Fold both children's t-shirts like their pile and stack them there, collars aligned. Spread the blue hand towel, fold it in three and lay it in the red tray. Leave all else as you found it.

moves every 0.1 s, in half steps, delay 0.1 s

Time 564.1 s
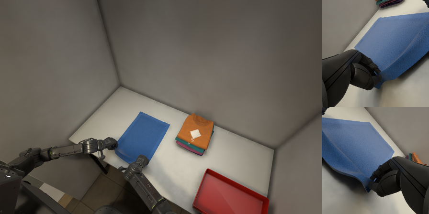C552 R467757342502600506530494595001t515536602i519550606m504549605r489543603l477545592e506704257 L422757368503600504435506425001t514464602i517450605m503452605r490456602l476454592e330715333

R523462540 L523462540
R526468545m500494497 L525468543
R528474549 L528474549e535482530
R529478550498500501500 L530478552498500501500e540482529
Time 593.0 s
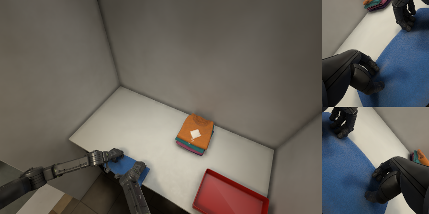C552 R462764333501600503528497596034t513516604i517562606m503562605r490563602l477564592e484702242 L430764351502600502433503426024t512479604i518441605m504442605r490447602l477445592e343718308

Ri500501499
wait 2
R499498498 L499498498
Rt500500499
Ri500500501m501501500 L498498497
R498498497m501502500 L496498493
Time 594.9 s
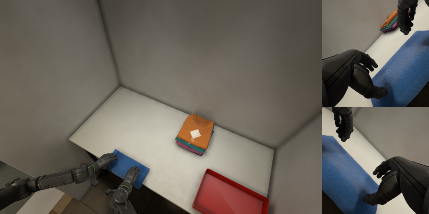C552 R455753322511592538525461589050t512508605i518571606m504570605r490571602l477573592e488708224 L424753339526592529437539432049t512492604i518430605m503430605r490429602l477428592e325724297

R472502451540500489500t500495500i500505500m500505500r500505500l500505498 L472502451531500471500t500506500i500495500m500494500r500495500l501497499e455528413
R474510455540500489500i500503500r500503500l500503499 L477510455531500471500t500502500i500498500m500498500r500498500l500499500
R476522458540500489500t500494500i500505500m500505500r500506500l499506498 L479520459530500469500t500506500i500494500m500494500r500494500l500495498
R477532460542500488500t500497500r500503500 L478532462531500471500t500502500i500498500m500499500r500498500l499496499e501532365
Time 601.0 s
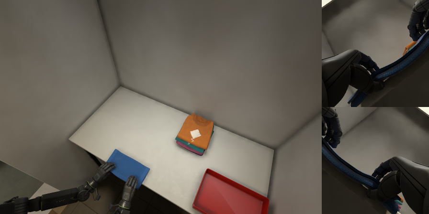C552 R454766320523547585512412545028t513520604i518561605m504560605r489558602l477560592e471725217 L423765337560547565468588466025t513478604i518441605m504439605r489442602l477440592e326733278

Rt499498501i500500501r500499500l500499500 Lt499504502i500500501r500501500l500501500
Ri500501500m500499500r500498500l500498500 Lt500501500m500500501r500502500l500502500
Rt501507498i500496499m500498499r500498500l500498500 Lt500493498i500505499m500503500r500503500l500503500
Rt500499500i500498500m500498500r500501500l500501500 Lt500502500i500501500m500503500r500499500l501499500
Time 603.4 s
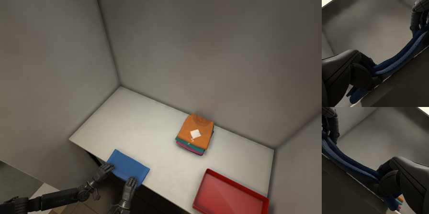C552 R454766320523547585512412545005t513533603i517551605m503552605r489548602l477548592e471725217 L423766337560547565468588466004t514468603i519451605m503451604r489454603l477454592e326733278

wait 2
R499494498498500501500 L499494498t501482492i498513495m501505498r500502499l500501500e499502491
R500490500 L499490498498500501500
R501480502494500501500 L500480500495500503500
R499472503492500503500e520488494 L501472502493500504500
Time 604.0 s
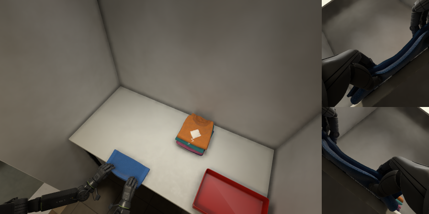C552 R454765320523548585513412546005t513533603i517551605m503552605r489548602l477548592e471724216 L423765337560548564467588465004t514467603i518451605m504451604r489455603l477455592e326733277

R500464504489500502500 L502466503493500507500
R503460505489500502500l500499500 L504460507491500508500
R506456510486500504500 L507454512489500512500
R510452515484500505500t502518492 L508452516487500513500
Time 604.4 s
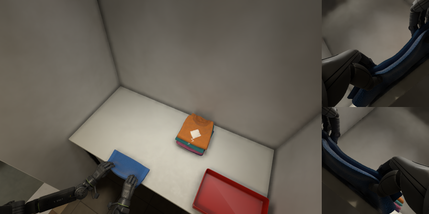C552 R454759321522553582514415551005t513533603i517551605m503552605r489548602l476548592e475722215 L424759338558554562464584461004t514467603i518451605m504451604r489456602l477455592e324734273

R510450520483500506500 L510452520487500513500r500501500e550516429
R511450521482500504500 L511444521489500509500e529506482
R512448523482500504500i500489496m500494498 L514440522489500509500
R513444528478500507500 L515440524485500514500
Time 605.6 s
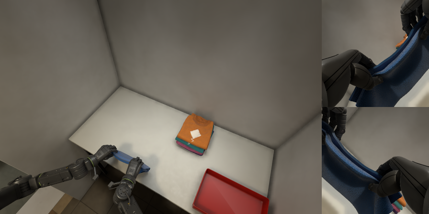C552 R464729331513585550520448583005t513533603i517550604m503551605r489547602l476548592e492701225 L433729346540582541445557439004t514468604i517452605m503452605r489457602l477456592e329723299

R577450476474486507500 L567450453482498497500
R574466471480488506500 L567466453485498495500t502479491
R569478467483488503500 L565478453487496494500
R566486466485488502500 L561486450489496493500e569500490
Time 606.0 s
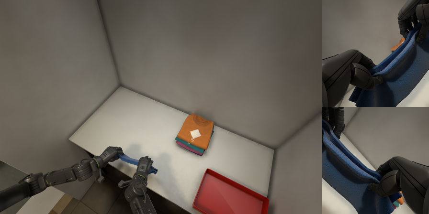C552 R477721327507592538515462591005t513533604i517550604m503550605r489547602l476548592e501687221 L445721339541585533447551433003t513468604i517452605m503453604r489458602l477456592e341722302

R566488466488488503500 L560490448489496493500m501505498l500501500e565498487
R568490465489490502500 L560490446490496492500e567498482
R569490464489490502500m501495498 L563494442490494492500e569502471
R568492462491490501500 L563492439490494492500
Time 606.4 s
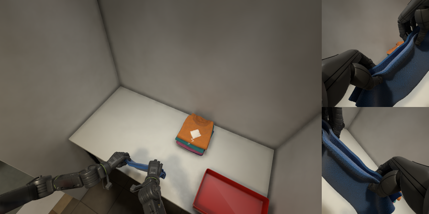C552 R489720321503595531509469594005t513533604i517550604m503550605r489547602l476548592e505679214 L456720330543586528451549428003t513468604i517452605m504452604r489458602l476457592e353723299

R570494461491490501500 L564494436492492491500
R570494461493490500500e507466470 L563494435493492493500e567494468
R567496463494490499500e506470472 L560496437493492493500e560482483
R555496468497492499500 L550496445496494493500e549476503
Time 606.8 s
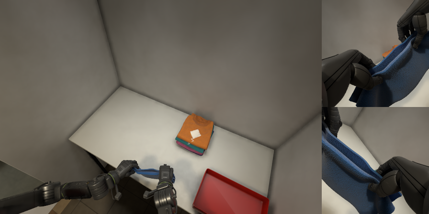C552 R501719314501596527503473596005t514533604i517550604m504550605r489547602l476548592e506673207 L467719319546585526456547424003t513468604i517452605m504452604r489458602l476457592e365723293

R539496476 L536498459497496495500e536476508
L518498477498498497500e519486507
R504496495500498500500 Le509492504
hold
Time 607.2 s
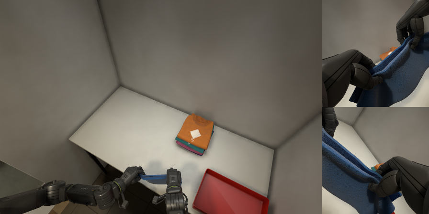C552 R508719311500597526501474597005t514533604i517550604m504550605r489547602l476548592e507670203 L474719312547584526460547422003t513468604i517452606m504452604r489458602l476457592e372719293

R497498499
hold
hold
hold
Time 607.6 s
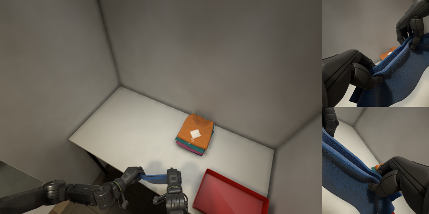C552 R508719311500597526500474597005t514533604i517550604m504550605r489547602l476548592e507670203 L474719312548584526459547421003t513468604i517452606m504452604r489458602l476457592e372719293

hold
L494498499
R494498499 L493498500
hold
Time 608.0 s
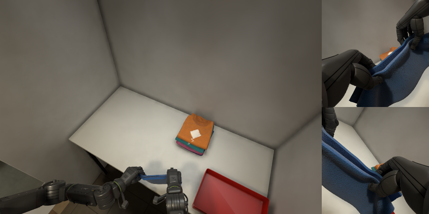C552 R508719311500597526500474597005t514533604i517550604m504550605r489547602l476548592e507670203 L474719312548584526459547421003t513468604i517452606m504452604r489458602l476457592e372719293

R494498499
hold
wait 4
B502499499
B507497493
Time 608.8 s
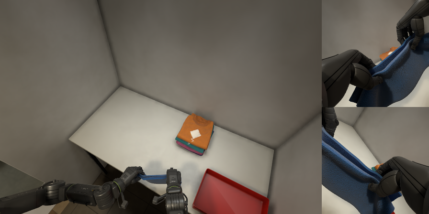C552 R508719311500597526500474597005t514533604i517550604m504550605r489547602l476548592e507670203 L473719312548584526459547421003t513468604i517452606m504452604r489458602l476457592e371719293

L498500501 B516493483
B526489472
B535484463
B542480456
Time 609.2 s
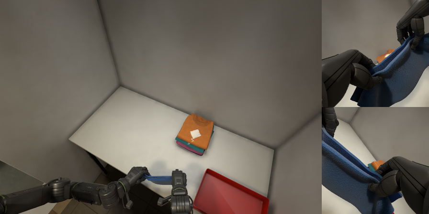C552 R517718308501596526505474596005t514533604i517550604m504550605r489547602l476548592e511670202 L482719312549584523456547423003t513468604i517452606m504452604r489458602l476457592e380719297

B548477450
B552476445
B553475443
B553474443
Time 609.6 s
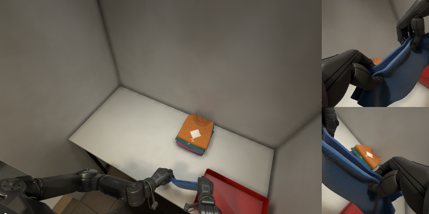C552 R547719300505597526518474595005t513533604i517550604m504550605r489547602l476548592e526670194 L514719308552584516445547430003t514468604i517452606m504453604r489458602l476457592e410719308

B552475444
B549477447
B544479453
L493496500 B537482461
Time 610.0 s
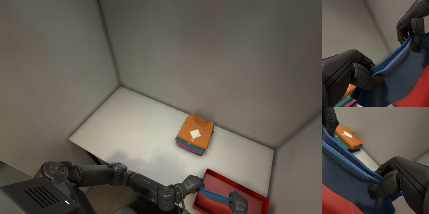C552 R580719284509597525534474590005t513533604i517550604m504550605r489547602l476548592e541670183 L548719297553584507434547441003t514468604i517452606m504453604r489458602l476457592e445719315

B529487469
B520491479
B510496489
hold
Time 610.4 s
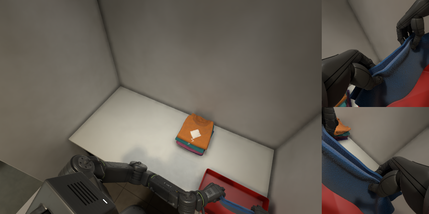C552 R597719272511597524542474587005t513533604i517550604m504550605r489547602l476548592e548670175 L567719289554584502429547447003t514468604i517452606m504453604r489458602l476457592e466719316

hold
hold
hold
hold
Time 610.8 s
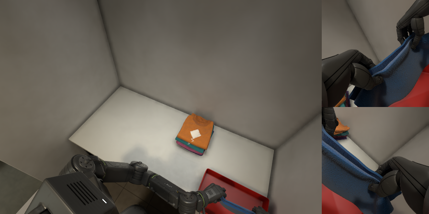C552 R597718271512596524543474587005t513533604i517550604m504550605r489547602l476548592e549670175 L566719288554584502429547447003t514468604i517452606m504453604r489458602l476457592e467719316

hold
hold
hold
hold
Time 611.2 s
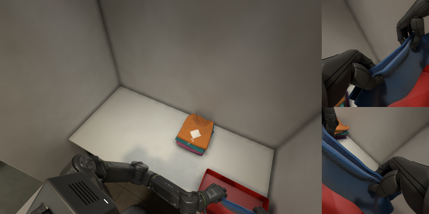C552 R597719271511597523543474587005t513533604i517550604m504550605r489547602l476548592e549670175 L567719288554584502429547447003t514468604i517452606m504453604r489458602l476457592e467719316

hold
hold
hold
hold
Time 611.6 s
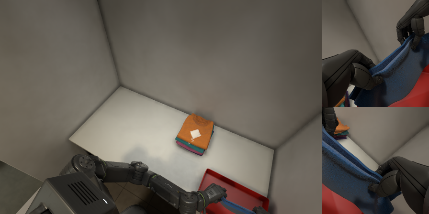C552 R597719271511597524543474586005t513533604i517550604m504550605r489547602l476548592e549670175 L567719288554584502429547447003t514468604i517452606m504453604r489458602l476457592e467719316

hold
hold
hold
hold
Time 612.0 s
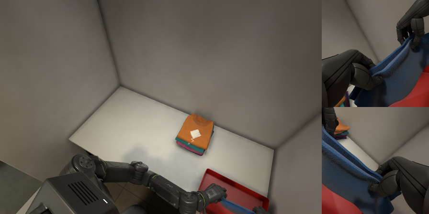C552 R597719271511597524543474586005t513533604i517550604m504550605r489547602l476548592e549670175 L567719288554584502429547447003t514468604i517452606m504453604r489458602l476457592e467719316

hold
hold
hold
hold
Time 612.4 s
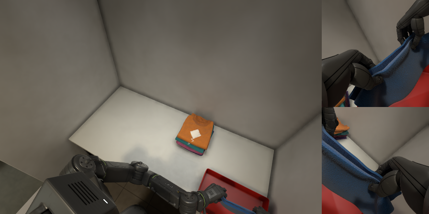C552 R597719271511597524543474586005t513533604i517550604m504550605r489547602l476548592e549670175 L567719288554584502429547447003t514468604i517452606m504453604r489458602l476457592e467719316

hold
R495510496 L494510494498496501500e506496501
R492524491498500501500 L492524486496490500500e508492502
R490542485 L488540477496484500500e513490499
R489552479496500500500 L486552471494480501500e516490492
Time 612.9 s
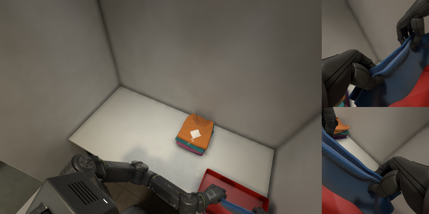C552 R597721271511597523543474587005t513533604i517550604m504550605r489547602l476548592e549670175 L567721287554584502430546446003t514468604i517452606m504453604r489458602l476457592e468719316

R489558479 L486556471494480501500e511498479
R490556480496500500500 L486556473492482503500e499510465
R490554485 L487554480492486503500r500501500e495512465
R490550487497500502500 L488550484493490504500e498508478
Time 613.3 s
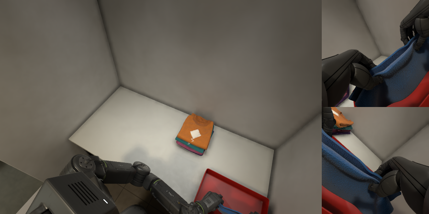C552 R596730267511597522543476587005t513533604i517550604m504550605r489547602l476548592e548672174 L565730283553585505436543436003t514468604i517452606m504453604r489458602l476457592e469719313

R490546492 L491546489e504498495
R491542494497500502500 L493542493496498505500e509492506
R492538495 L495536496495500503500e509490511
R494532499496500500500 L494534499493500504500e508492509
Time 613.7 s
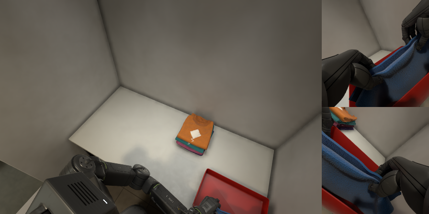C552 R595739265510597520543478587005t513532604i517550604m504550605r489547602l476548592e547675175 L564739280551586505439540432003t514468604i517452605m504453604r489458602l476457592e469719311

R499526506496500500500 L500526507493500504500e507490512
R504518514496500500500 L505518516493500507500e511486517
R511514526497500502500 L514514529493500507500e516478525
R516512537495500503500 L519512538491500508500e521472534
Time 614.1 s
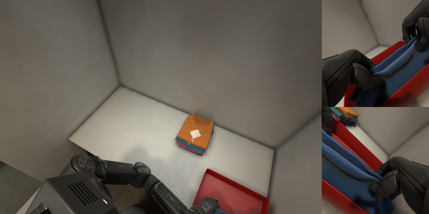C552 R595744265509598518543480588005t513532604i517550604m504550605r489547602l476548592e548677177 L564744281548588502438536431003t514468604i517452605m504453604r489458602l476457592e470718314

R519510542494500501500 L523510545491500508500e523466537
R519510542494500501500 L521510546491500508500e523464537
R517512539494500501500 L519512542491500508500e521464534
R517514534494500501500 L517514539493500507500e521464529
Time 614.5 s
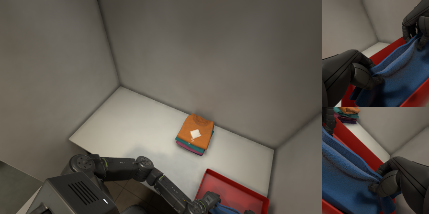C552 R598747272507599515543484589005t513532604i517550604m504550605r489547602l476548592e551679185 L568747287544590498436529429003t514469604i517452605m504453604r489458602l476457592e473713320

R516516533494500501500 L517516539493500507500e520466525
R516518533495500503500 L518518536494500506500e513474518
R514520534495500503500 L518520536494500506500
R513522532494500501500 L517520534494500506500
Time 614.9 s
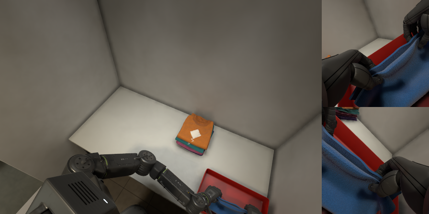C552 R602750278506599511543487589005t513532604i517550604m504550605r489547602l476548592e553681193 L571750294540591494435524428003t514469604i517452605m504453604r489458602l476457592e476707324

R512522530494500501500 L516520533492500505500
R513522528494500501500 L514522529492500505500m500505498e509486504
R513522528494500501500 L514524529491500508500e515478505
R510524527494502501500 L514524529489500509500e515478502
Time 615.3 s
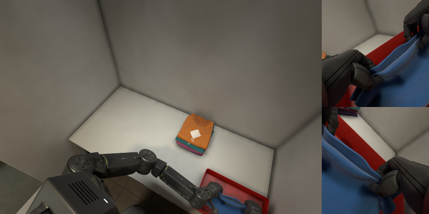C552 R604754283504600508543491590005t513532604i517550604m504550605r489547602l476548592e554684202 L574754299537592490434518427003t514469604i517452605m504453604r489458602l476457592e477706325

R509526525492502503500 L513524528489500509500
R509526522 L510524524489500509500
R507524519 L507524519491500508500
R504520514498500501500 L503520517494500506500
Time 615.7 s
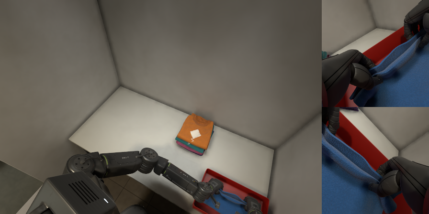C552 R607759287502600504544495590005t513532604i517550604m504550605r489547602l476548592e553687210 L577759304532593484433510426003t513469604i517452605m504453604r489458602l476457592e480703325

R501516509 L502516511496500505500
R499510506 L500510507
L499506503
R497500502499500498500
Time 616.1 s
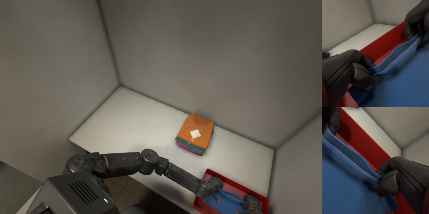C552 R608762289501600503544496590005t513532604i517550604m504550605r489547602l476548592e552690215 L578762306529594481433505426003t513469604i517452605m504453604r489458602l476457592e480703323

hold
R497498499
hold
hold
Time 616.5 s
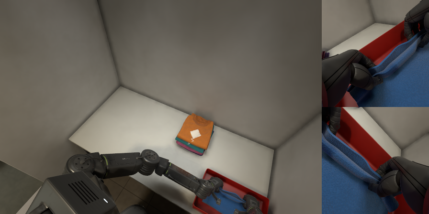C552 R608762289502600503544496590005t513532604i517550604m504550605r489547602l476548592e552690216 L578762306528594481433505426003t513469604i517452605m504453604r489458602l476457592e481703323

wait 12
R497498502502500499500i500490497r500499500 L497498502t501486494i500508497m500502499r500497500l500497500
R498498504503500498500t501514494i500493498m500496499r501500500l500501500 L498498504501500497500t500497498i500501499m500498500r500493500l500493500
R499496506506500499500t500502499i500499500m499500500r500504500l500505500 L500496507502500496500t499502500i500498500m500497501r501493500l500492500
R501494506508500497500t500492501i500505501m499505501r500508500l500507500 L500496507504500495500t499508500i500492500m500492501r501491500l500490500
R501494506508500495500t500494501i500503501m500503501r500505500 L501494509506500494500t499505501i500496500m500495501r500495500l500495500
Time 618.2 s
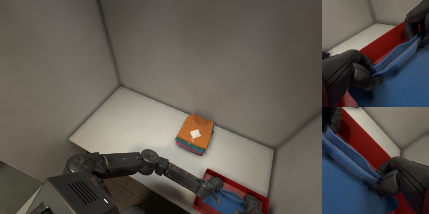C552 R608762290502600505544495590006t513531604i518550605m504550605r490548602l476549592e552690216 L578762306529594482433506426007t514470604i518450605m504451605r489453602l476451592e480703323

R501492509510500494500t499489500i500508500m500508500r500508500l500508500 L504492510507500493500t499510500i500492499m500492500r500492500l500492500
R502488511512500493500t499494500i500502500m500501500r500502500l500503500 L504490510509500492500t499503500i500498500m500498500r500496500l500497500
R503486512513500494500t499490500i500506500m500506500r500506500l500507500 L503486512511500491500t500506500i500494500m500495500r500492500l500493500
R503484512511500495500t500495500 L503484512511500491500t500503500r500495500
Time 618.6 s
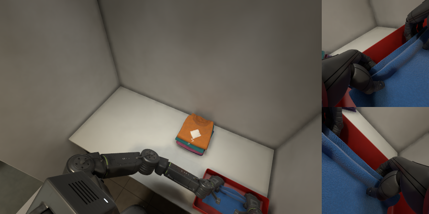C552 R609761291505599511544488589022t512522604i518557605m503557605r489557602l476558592e552691215 L579761308533593485434512426023t512479604i518443605m504443605r490444602l476442592e480703323

R504480514510500494500t500498500r500504500 L504482514509500492500i500497500
R503476512508500495500 L503478512507500493500
R501470509508500495500 L502472511506500494500
R499462506507500496500 L500462507506500494500
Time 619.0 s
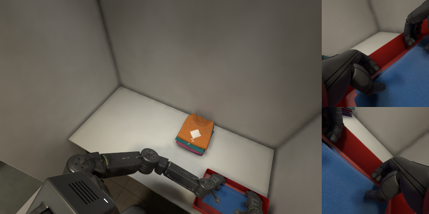C552 R611759294508598517543481588030t512518604i518560605m503561606r489561602l476562592e551692215 L580759310537592491434519427029t512482604i518439605m504440606r490439602l476438592e480703324

R496450505507500496500 L499452506504500495500e501482521
R497442502 L498444504504500495500e503478524
R496444500504500500500 L498444501
R496450500 L498452501
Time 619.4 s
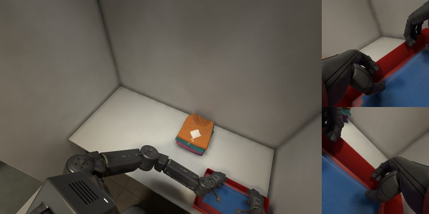C552 R611752295511597521543477587030t512518604i518560605m503561606r489561602l476562592e553689211 L581752312540591493435523428029t512482604i518439605m504440606r490439602l476438592e480700328

R496468500 L497470499
L497484499
R496494500
hold
